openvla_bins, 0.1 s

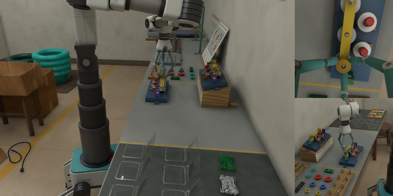R 90 -128 1362, 0 90 43, -86 -21 46, 22, tips 0 -18 198, 14 9 199, -15 9 198. Base. Camera 544, 0 -91 -42

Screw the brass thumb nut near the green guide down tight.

128 128 128 128 166 146 11 128 128 128 128 128 128 128 128 128 128 128 128
